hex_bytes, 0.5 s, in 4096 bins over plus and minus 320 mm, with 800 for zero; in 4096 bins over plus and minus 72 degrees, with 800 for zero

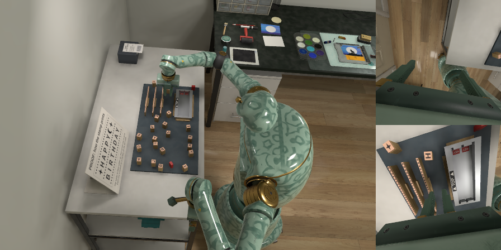R -20 1247 1117, 1 100 -2, 100 -1 -6, 18. L 98 1154 437, 0 100 0, 11 0 99, 110. Base. Camera 2165, 5 80 59, 100 -7 0

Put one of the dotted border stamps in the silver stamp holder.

7B37658868048037E4D51800800800800800800000800800800
